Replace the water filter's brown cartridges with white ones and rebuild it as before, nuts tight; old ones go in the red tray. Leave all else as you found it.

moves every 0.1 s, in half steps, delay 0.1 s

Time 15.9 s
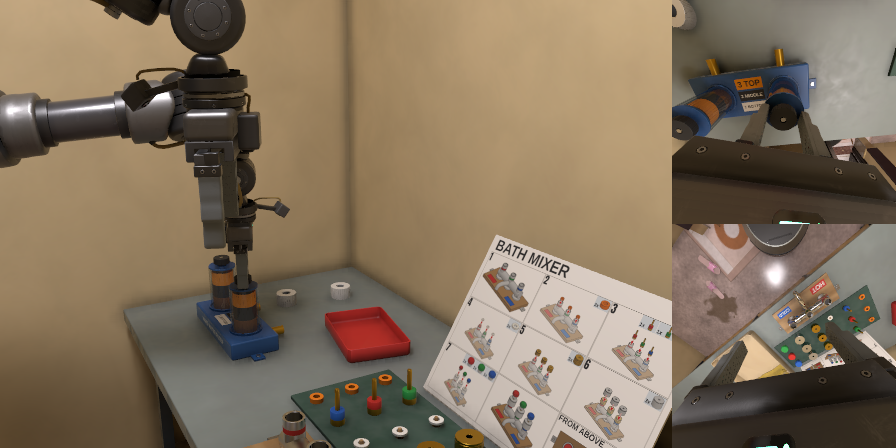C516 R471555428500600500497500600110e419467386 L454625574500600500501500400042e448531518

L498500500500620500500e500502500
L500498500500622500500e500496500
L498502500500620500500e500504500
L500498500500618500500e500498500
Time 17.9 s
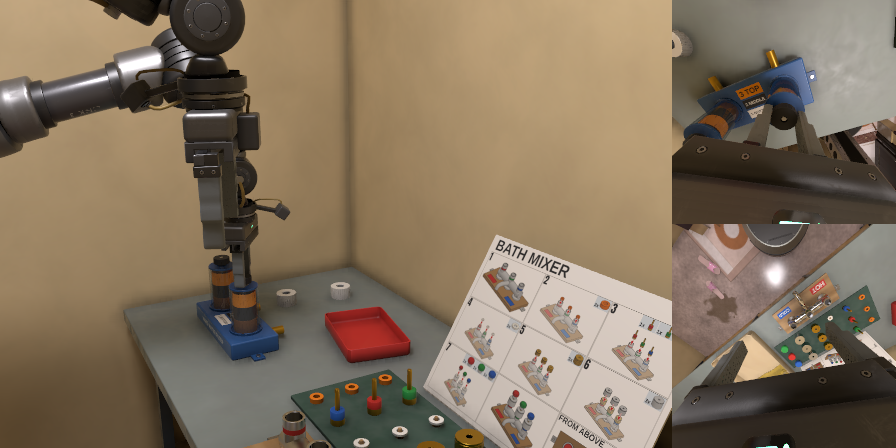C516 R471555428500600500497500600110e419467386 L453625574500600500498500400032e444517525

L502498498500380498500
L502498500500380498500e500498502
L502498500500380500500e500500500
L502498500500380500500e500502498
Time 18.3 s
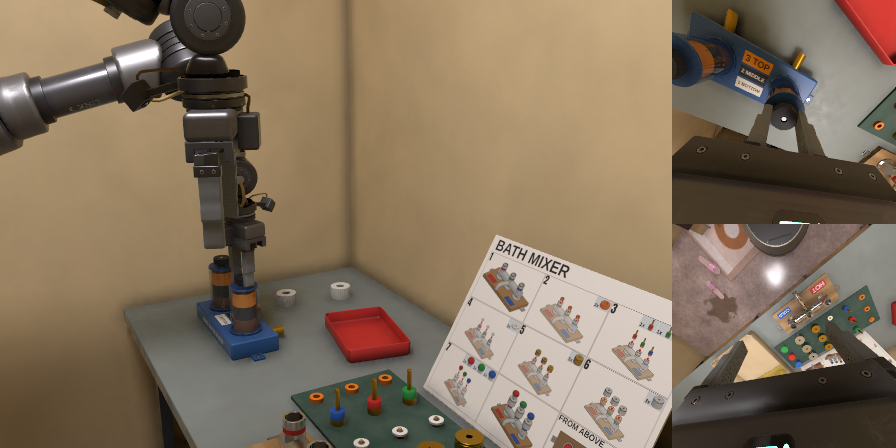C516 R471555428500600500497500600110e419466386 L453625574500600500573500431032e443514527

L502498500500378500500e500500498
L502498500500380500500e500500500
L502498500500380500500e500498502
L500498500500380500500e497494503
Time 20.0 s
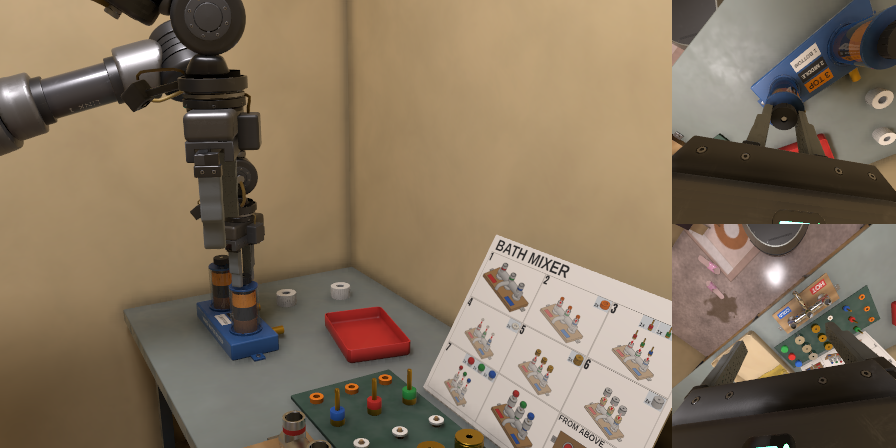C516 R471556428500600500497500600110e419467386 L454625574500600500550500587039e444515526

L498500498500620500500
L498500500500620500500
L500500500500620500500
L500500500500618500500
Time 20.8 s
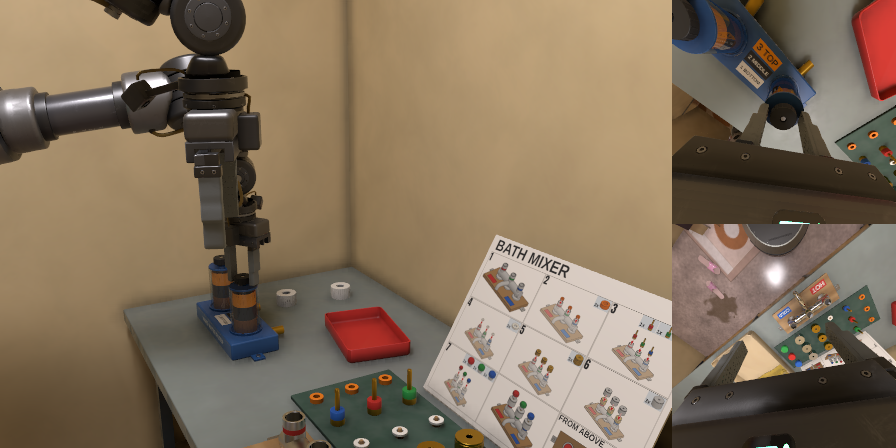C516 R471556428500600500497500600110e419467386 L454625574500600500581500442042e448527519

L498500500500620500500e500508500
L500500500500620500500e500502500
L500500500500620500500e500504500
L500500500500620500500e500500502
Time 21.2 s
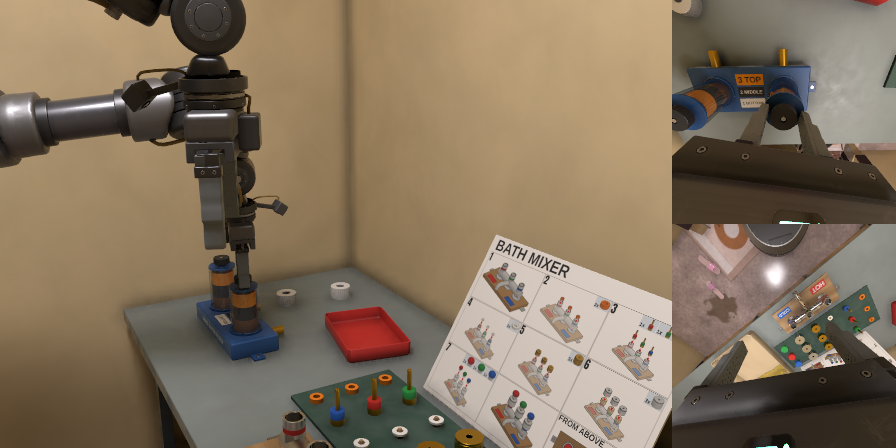C516 R471556428500600500497500600110e419467386 L453625574500600500512500401042e448530518

L500500500500620500500
L500498500500620500500e500496502
L500500500500620500500e500498502
L500498500500620500500e500494500
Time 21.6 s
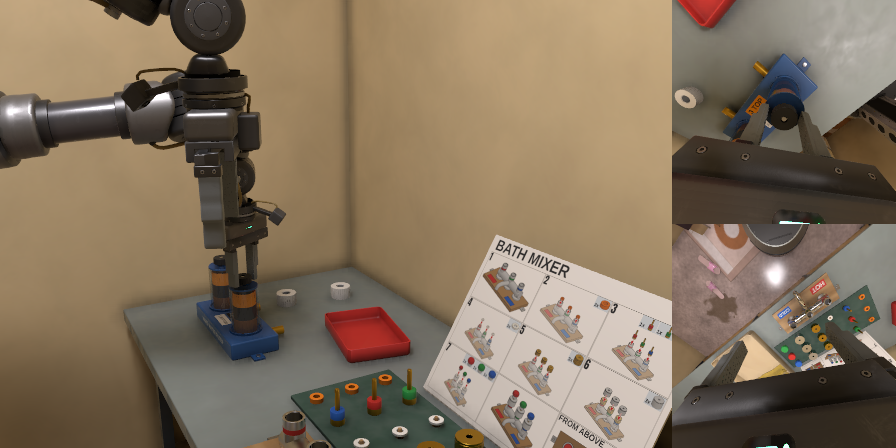C516 R471555428500600500497500600110e419467386 L453625574500600500434500425042e448531518

L498500500500620500500e500500502
L500500498500622500500e500496500
L500500498500620500500
L500500500500604500484e500496500
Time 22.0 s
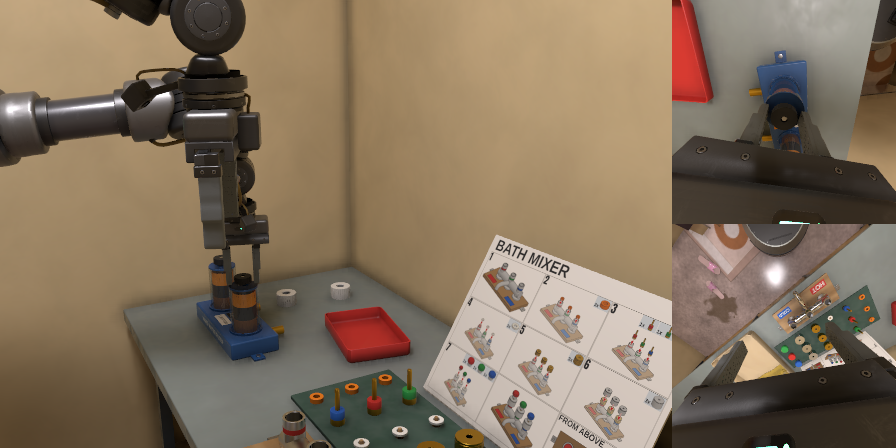C516 R471556428500600500497500600110e419467386 L453625574500600500400500499042e448530518

L498500500500528500500
L500498500500442500500e494466511
L500498500500390500500
L500498500500378500500
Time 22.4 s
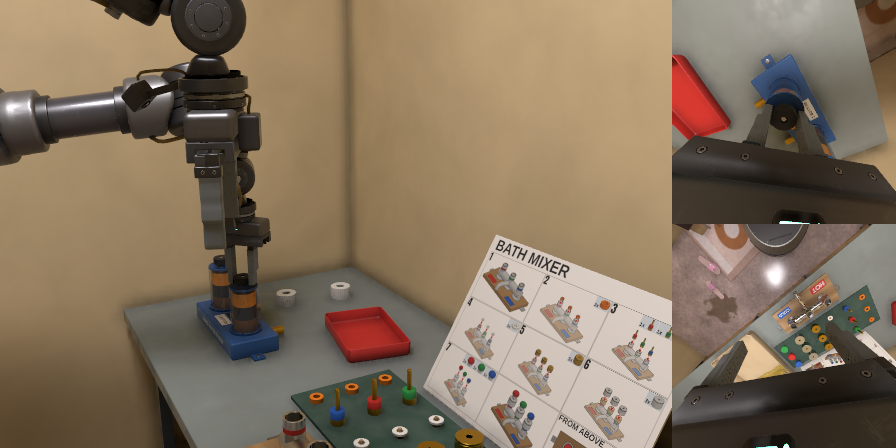C516 R471556428500600500497500600110e419467386 L453625574500600500403500523033e448528519

L500498500500378500500
L500498500500380500493e493468515
L500498500500378500504
L500498500500380500500
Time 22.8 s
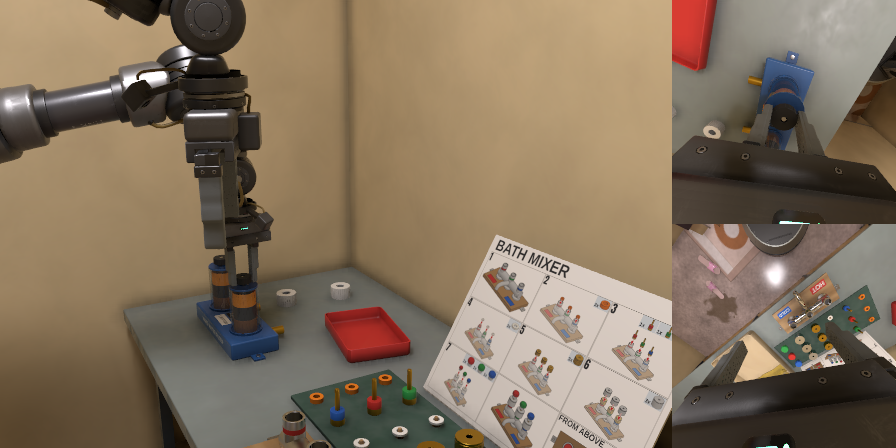C516 R471556428500600500497500600110e419467386 L453625574500600500418500442033e446522522

L500498500500380500500e488468520
L500498500500380500500
L500498500500380498500
L500498500500380498500e494486507
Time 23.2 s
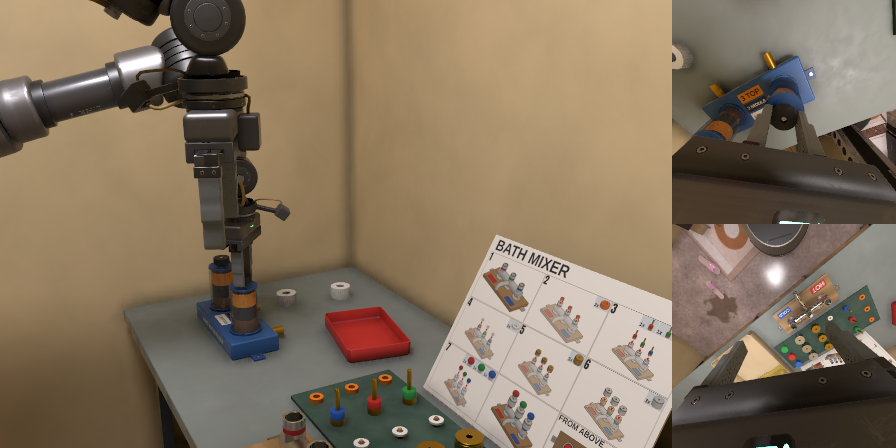C516 R471556428500600500497500600110e419467386 L453625574500600500488500401033e444516525

L500498498500380500500
L500498498500380500500e500498502
L500498498500380500500e500500498
L500498498500380500500e500500498
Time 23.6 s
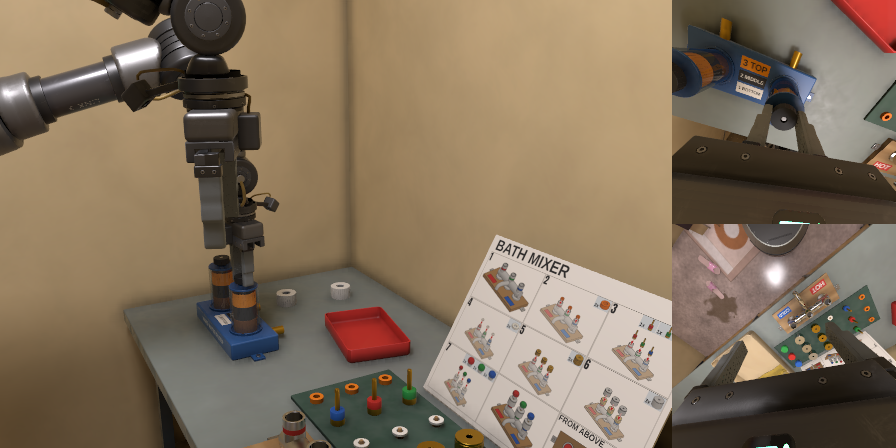C516 R471555428500600500497500600110e419467386 L453625574500600500565500424033e443514527

L500498498500380500500e500502498
L500498498500380500500e500500500
L500498498500380500500e500500498
L500498498500380500500e500498498
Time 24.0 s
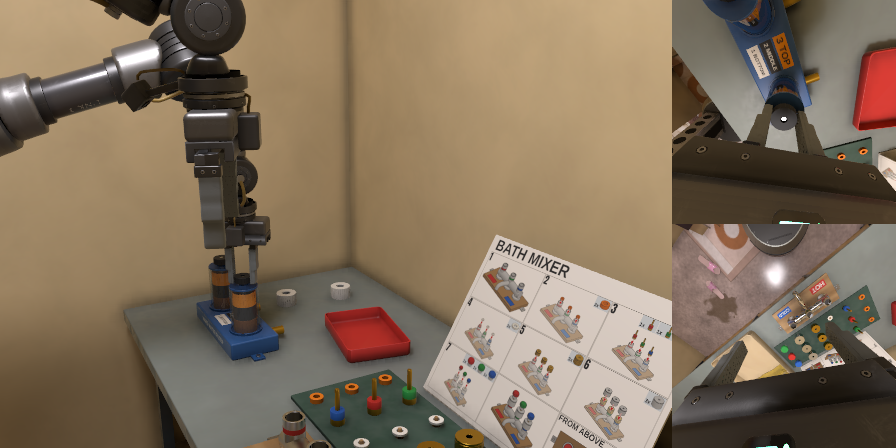C516 R471556428500600500497500600110e419467386 L453625574500600500600500498033e443514527

L500498498500380500500e500498500
L500498498500380500500e500498500
L500498498500380500500e497494503
L500498498500386500500
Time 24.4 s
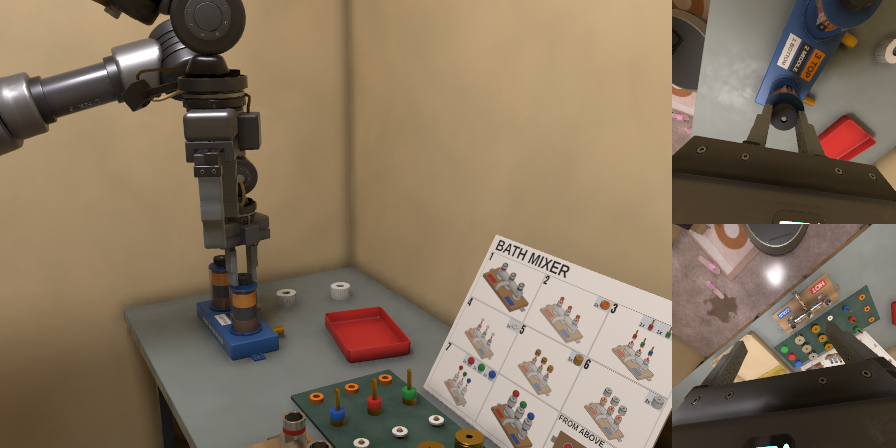C516 R471555428500600500497500600110e419466386 L453625574500600500569500572033e443514527

L500498498500426500500
hold
L500498498500494500500
hold
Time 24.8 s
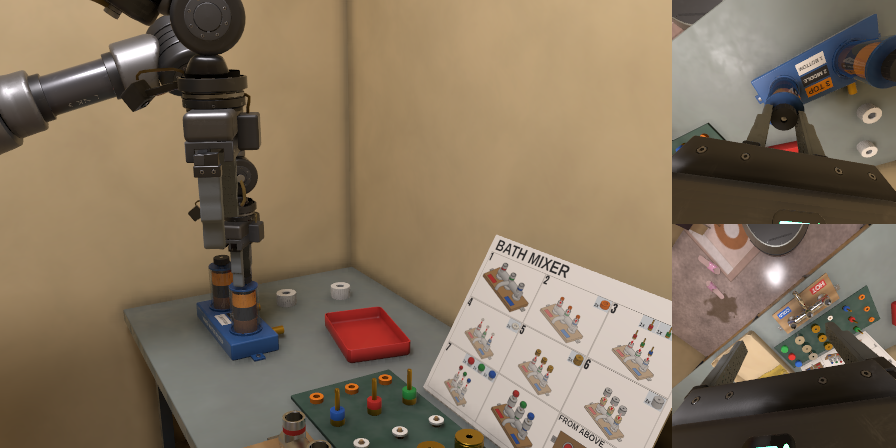C516 R471555428500600500497500600110e419467386 L453625574500600500522500598033e442512529

hold
L502498498500548500510
L502498498500594500500
L500498500502618500500
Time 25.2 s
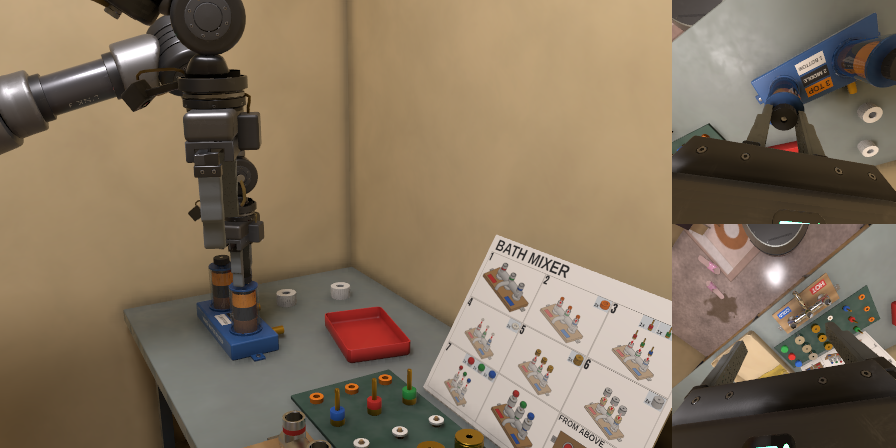C516 R471555428500600500497500600110e419467386 L453625574500600500531500595035e442513528

L498500500500618500500
L498500500500620500500
L500500502500620500500
L500500502500620500500
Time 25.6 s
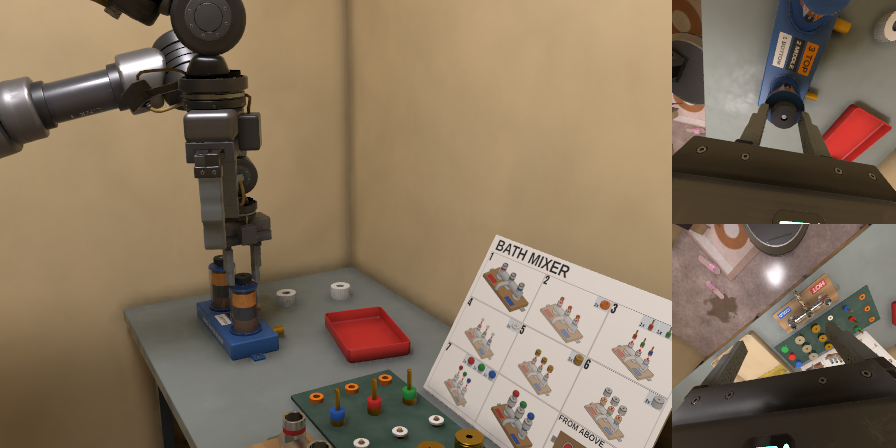C516 R471556428500600500497500600110e419467386 L454624573500600500591500541043e445519524

L500500500500620500500
L500500500500620500500
L500500500500620500500
L498500500500618500500
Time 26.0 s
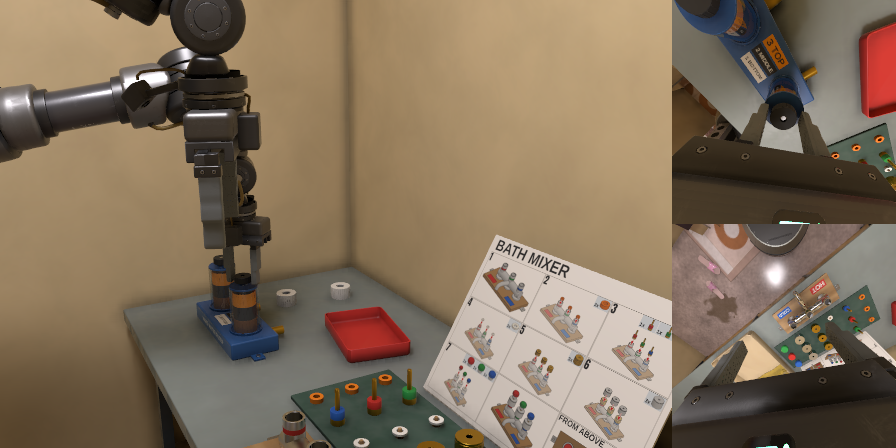C516 R471556428500600500497500600110e419467386 L454624574500600500591500460043e447525520

L498500500500620500500e504522493
L500500500500620500500
L500500500500620500500e500506502
L500500500500620500500
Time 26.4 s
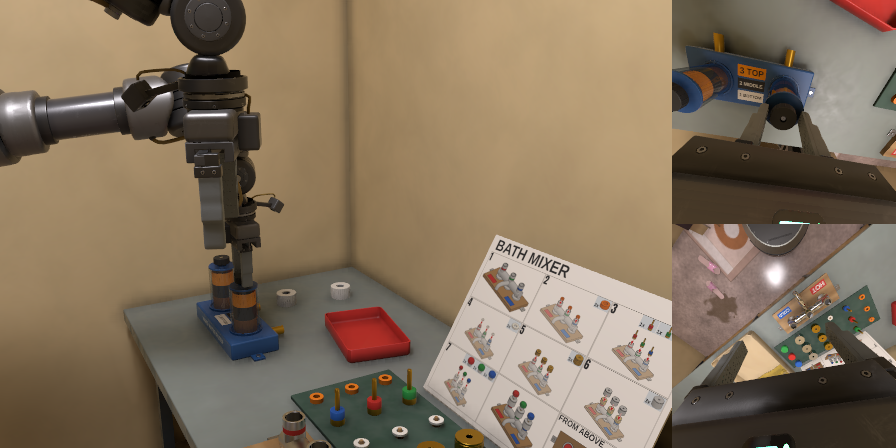C516 R471556428500600500497500600110e419467386 L454624574500600500532500405043e448530518

L500498500500620500500e500496502
L498500498500620500500e500498502
L500498500500620500500e500492502
L500500500500620500500e500502502
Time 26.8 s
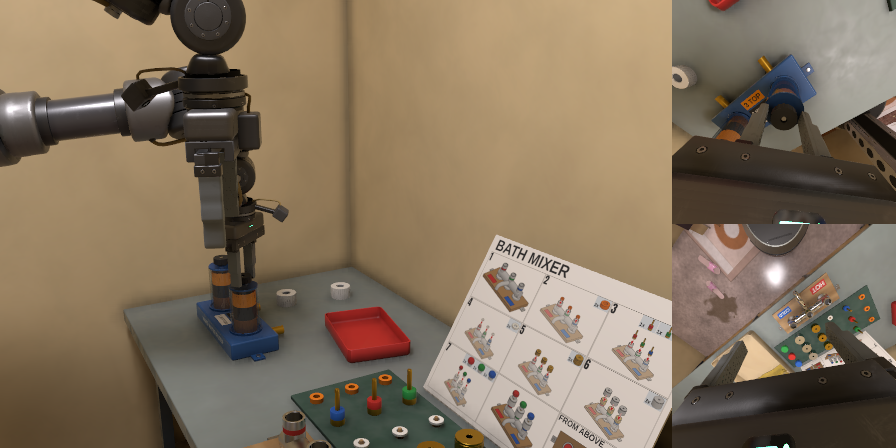C516 R471555428500600500497500600110e419466386 L454624574500600500451500413043e448530518

L500498500500620500500e500500502
L500500500500620500500e500502502
L500500500500620500500e500498500
L500500500500620502500e500502502
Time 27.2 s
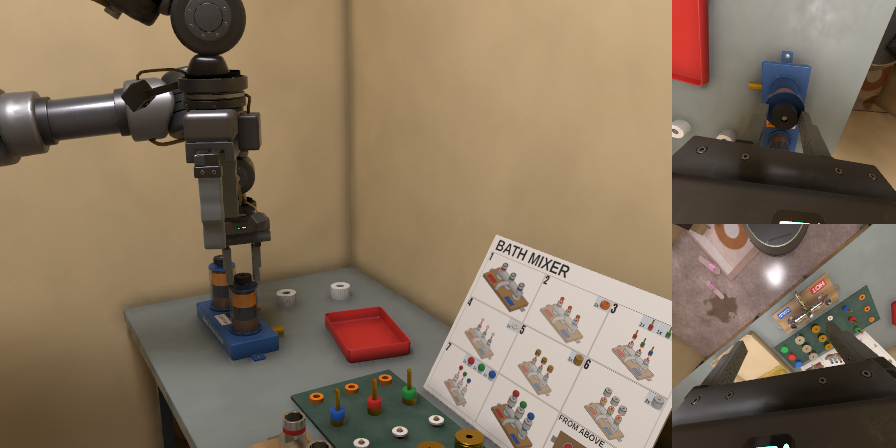C516 R471556428500600500497500600110e419466386 L454624574500600500403501478043e448530518

L498498500500604500484e500498500
L500500500500528500500
L500500500500442500500e496476507
L500500498500392500500
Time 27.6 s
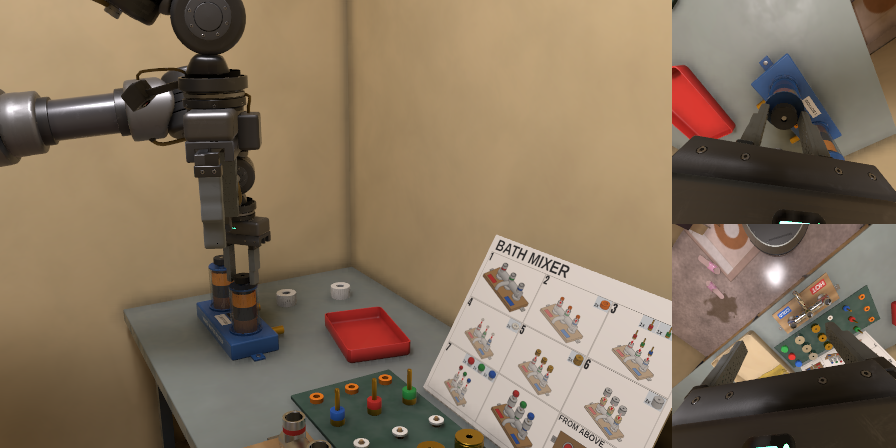C516 R471555428500600500497500600110e419467386 L453624574500600500407500538034e448530519

L500500498500380500500
L500500498500378500500
L500500498500376500493e490464516
L500500498500378500504
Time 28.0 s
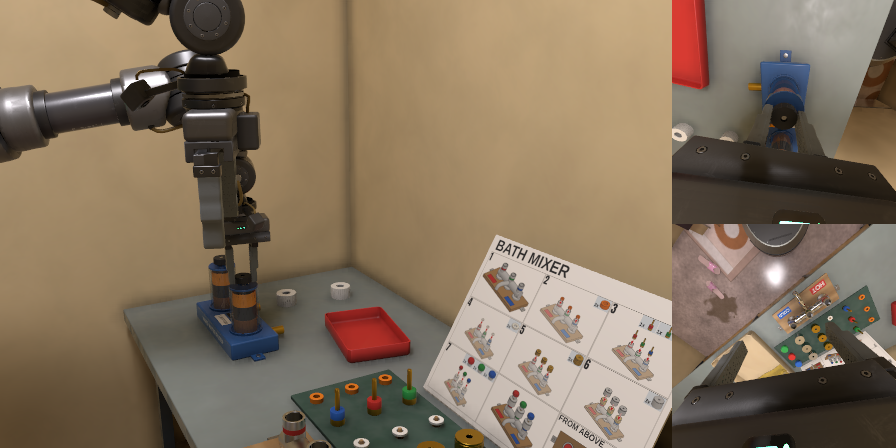C516 R471555428500600500497500600110e419466386 L453624574500600500408500462032e447525520

L500500498500380500500
L500500498500380498500
L502500498500380498500
L502500498500380500500e487470522
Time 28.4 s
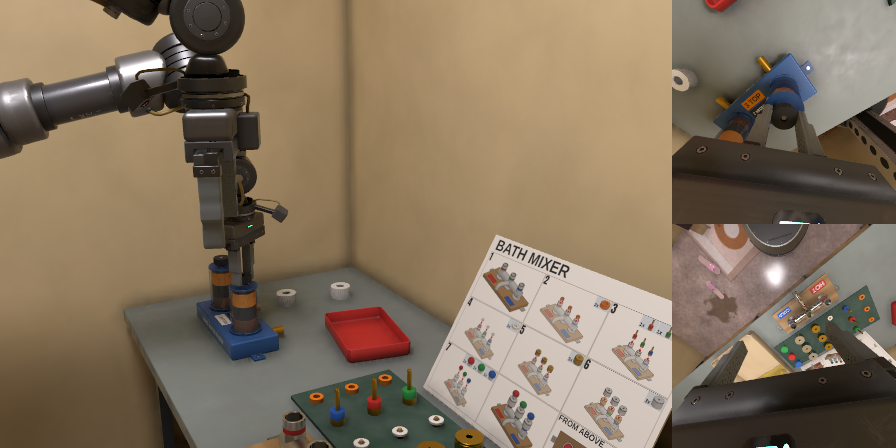C516 R471555428500600500497500600110e419467386 L453624574500600500467500405032e445518524

L502500498500380500500e490478516
L502500500500380498500e494488509
L502500500500378498500e500500498
L502500500500380500500e500500500
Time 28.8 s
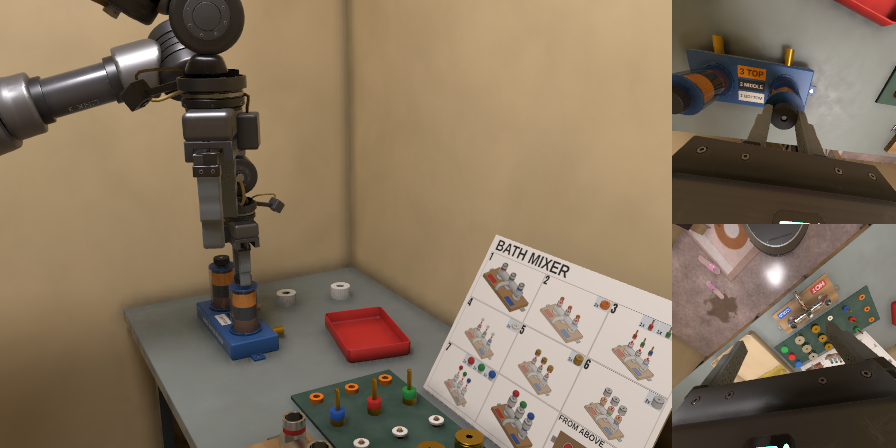C516 R471555428500600500497500600110e419467386 L453624574500600500548500412032e443514527

L502500500500380500500e500500498
L502500500500380498500
L502500500500380500500e500498500
L502500500500380500500e503504497
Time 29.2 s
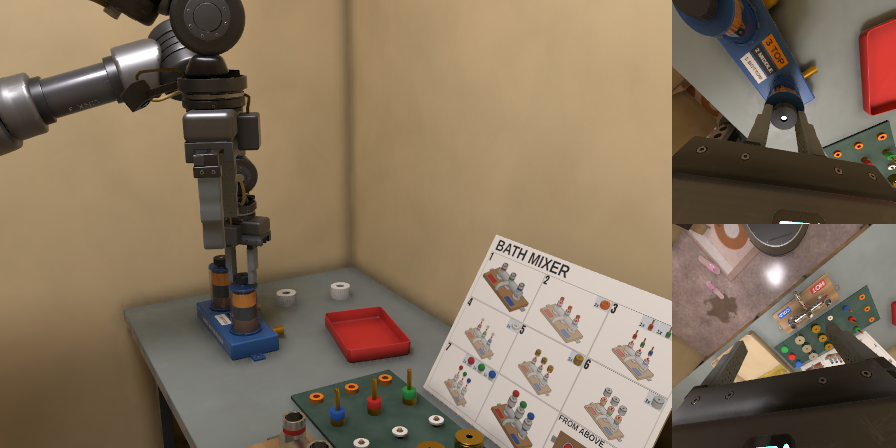C516 R471556428500600500497500600110e419467386 L453624574500600500597500477032e443514527

L500500500500380500500e501500496
L500500500500380500500e500500498
L500500500500380500500e500500500
L500500500500380500500e500500498
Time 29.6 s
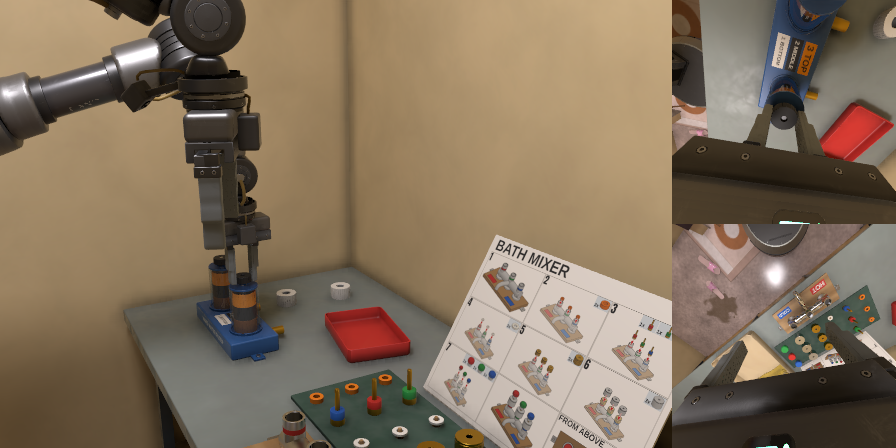C516 R471556428500600500497500600110e419467386 L453624574500600500582500557032e443514527

L500500500500386500500
L500500500500426500500
L500500500500470500500
hold
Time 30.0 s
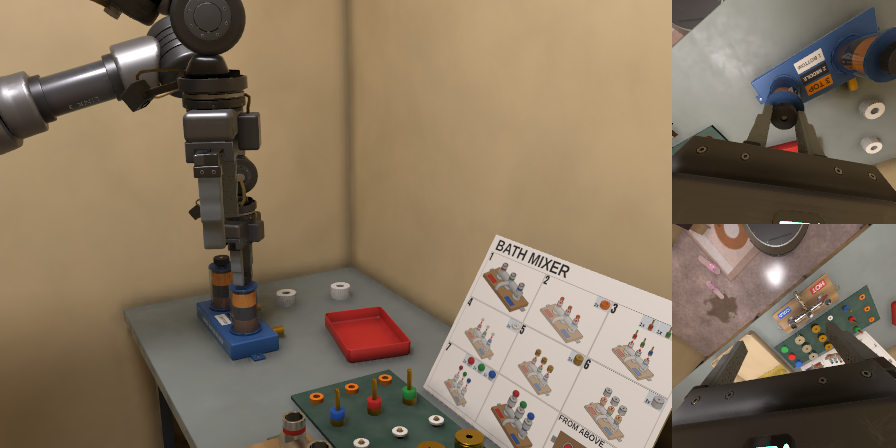C516 R471556428500600500497500600110e419467386 L453624574500600500524500597032e442513528

hold
L500500500502546500510
L500500500502594500500
L500500500500620500500
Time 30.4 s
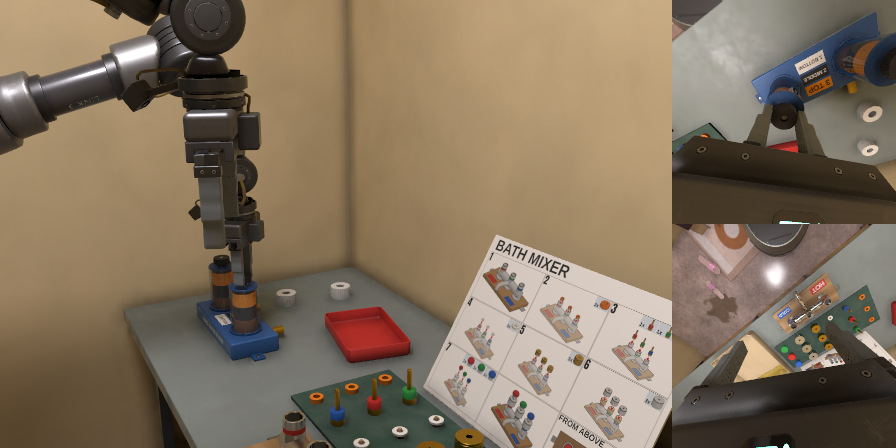C516 R471555428500600500497500600110e419467386 L453624574500600500531500595032e443513527

L500500498500620500500
L500498500500618500500
L498500500500618500500
L498500500500620500500
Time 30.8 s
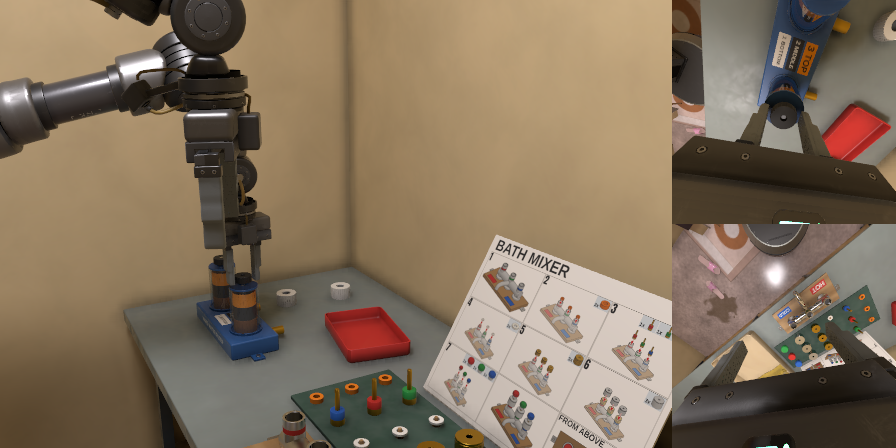C516 R471556428500600500497500600110e419467386 L454624574500600500591500541042e445519523

L500500500500620500500
L500500500500620500500
L500500498500620500500
L500500498500620500500
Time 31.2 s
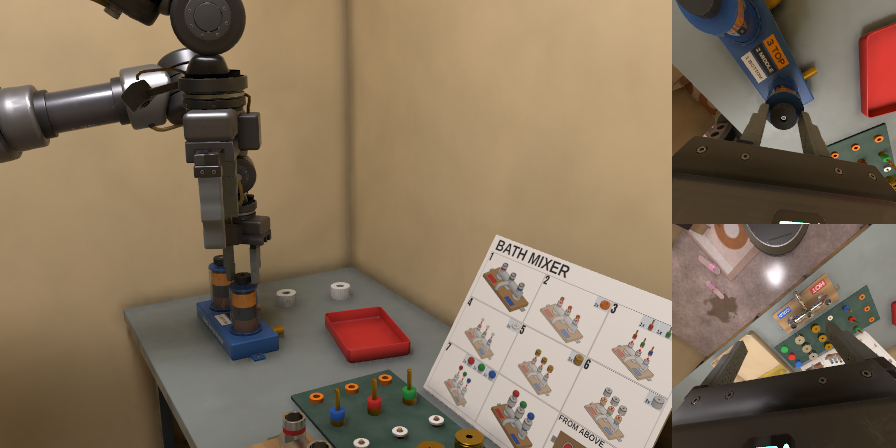C516 R471556428500600500497500600110e419467386 L454624574500600500592500460042e447525520

L500500500500620500500
L500500500500620500500e500508500
L498500500500620500500e500500500
L500498500500620500500e500496500
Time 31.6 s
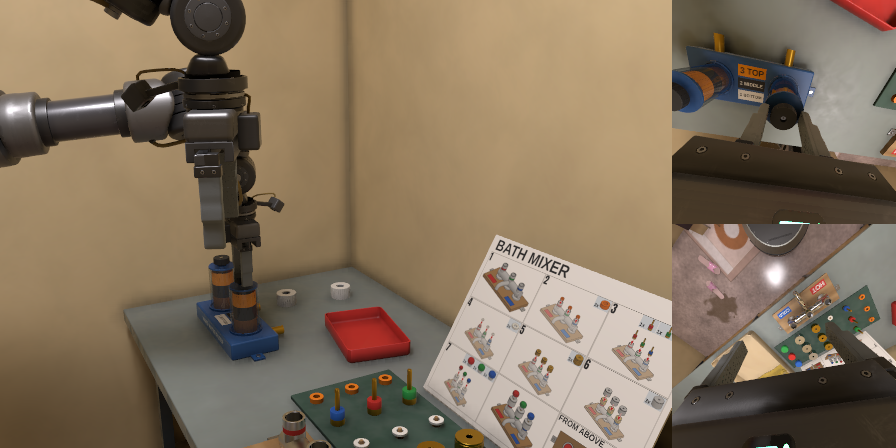C516 R471556428500600500497500600110e419467386 L454624574500600500532500405042e448530518

L498500500500620500500e500498502
L500500500500620500500
L500500500500620500500e500500502
L500500498500620500500e500500500
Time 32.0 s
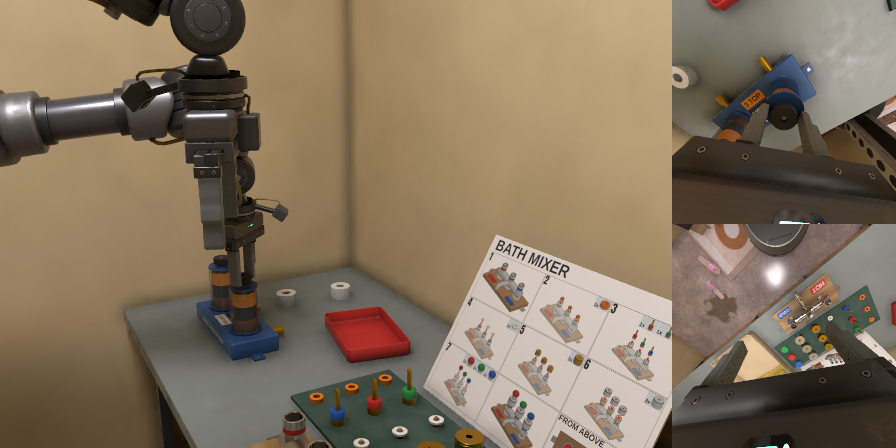C516 R471556428500600500497500600110e419467386 L453624574500600500451500413042e448530518

L500500500500620500500e500494502
L498500500500620500500e500500502
L500498500500620500500e500496502
L500500500500620502500
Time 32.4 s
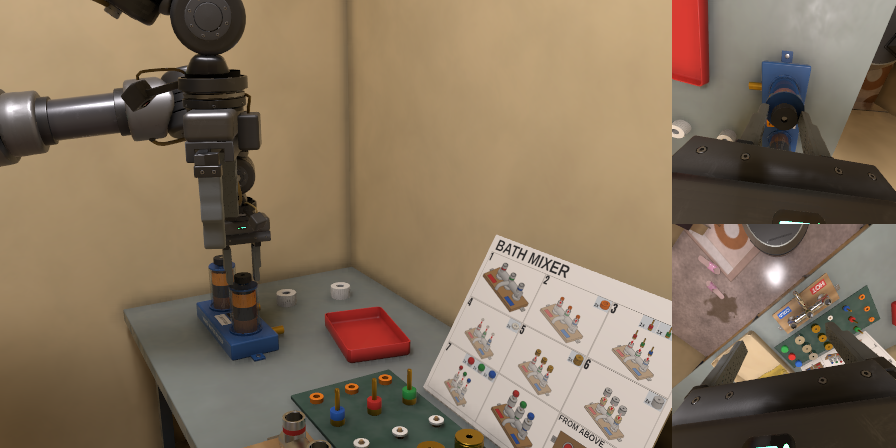C516 R471555428500600500497500600110e419466386 L454624574500600500402500478042e448530518

L500500500500606502484e500498500
L500500500500528500500e496478507
L500498498500440498500
L498498500500390500500
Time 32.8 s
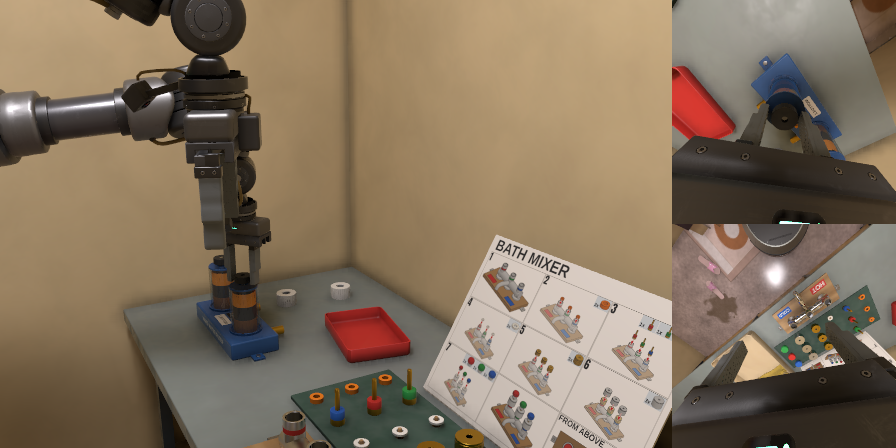C516 R471556428500600500497500600110e419467386 L454624574500600500407500538040e448529519

L500498498500380500500e494470511
L500498498500378500500
L500498498500378500493
L500498498500380498504e490468516
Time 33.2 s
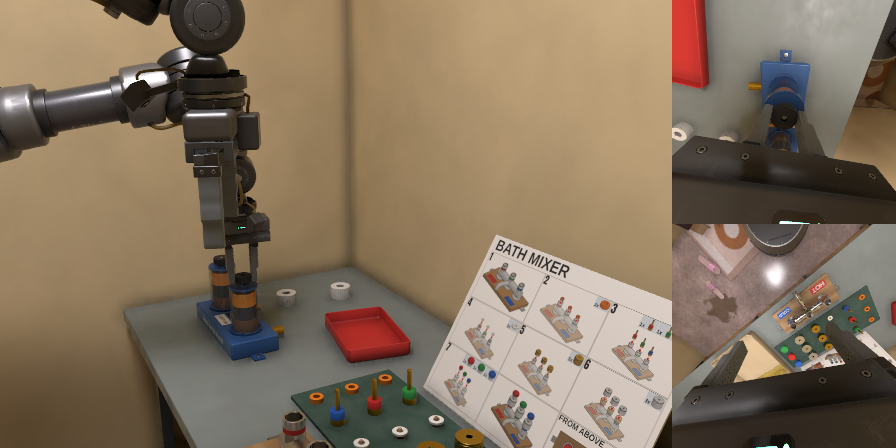C516 R471556428500600500497500600110e419467386 L453624574500600500408500461032e447523521

L502498498500380498500
L502498498500380498500
L502498498500380498500
L502498498500380498500e485466523
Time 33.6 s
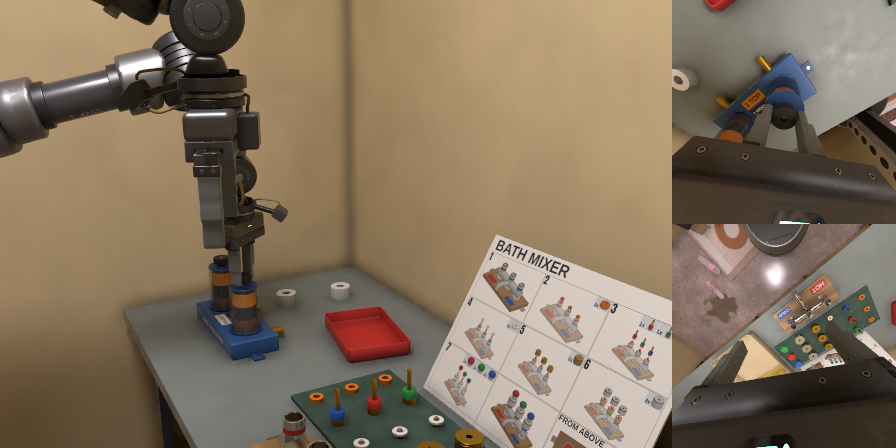C516 R471555428500600500497500600110e419467386 L453624574500600500467500405032e445518524

L502498498500380498500e491480514
L502498498500380498500e497494505
L502498500500380500500e500500498
L502498500500378500500e500500500
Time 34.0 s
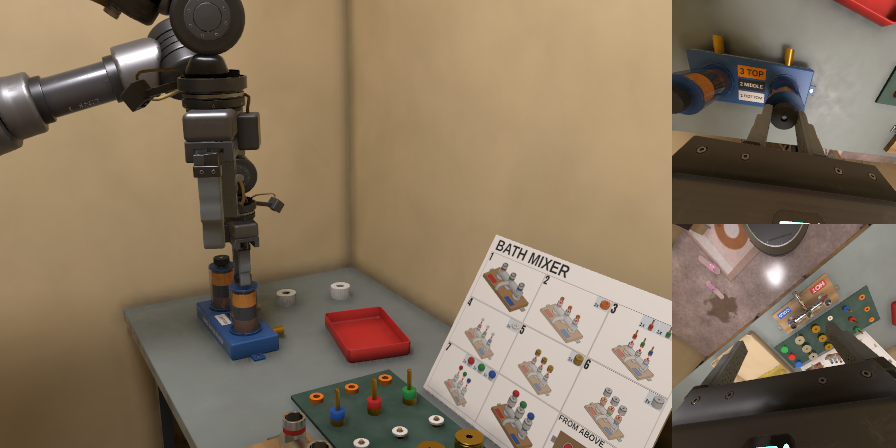C516 R471555428500600500497500600110e419467386 L453624574500600500548500412032e443514527

L502498500500380498500e500500502
L502498500500380498500e501500496
L502498500500380500500e500498498
L502498500500380500500e500500498
